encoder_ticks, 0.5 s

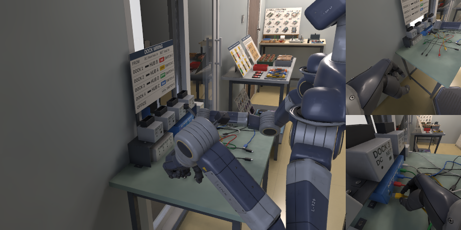R joints 33 45 -52 59 -14 -70 123, 668 -393 34, 60 -3 -80, -5 -100 0, 0, tips 11 37 123, 16 60 125, 6 45 63, -10 43 56, -22 42 51. L joints 84 62 -48 109 99 -101 3, 364 301 273, -16 -34 -93, -91 42 0, 14, tips 15 -26 124, 16 -68 126, 6 -43 74, -10 -41 66, -21 -39 59. Torso joints 552. Base. Camera 119 891 714, 41 -83 -38, -90 -42 -6
2423,2557,1460,2724,1893,1247,3452,0,11,37,123,16,60,125,6,45,63,-10,43,56,-22,42,51,3003,2759,1503,3286,3174,897,2081,14,15,-26,124,16,-68,126,6,-43,74,-10,-41,66,-21,-39,59,552,0,0,2048

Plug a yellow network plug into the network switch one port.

2364,2594,1500,2654,1903,1202,3524,0,17,62,112,21,33,113,6,45,63,-10,43,56,-21,41,51,3003,2759,1503,3286,3174,897,2081,14,15,-27,124,15,-68,126,6,-43,74,-10,-41,65,-21,-39,59,552,0,0,2048
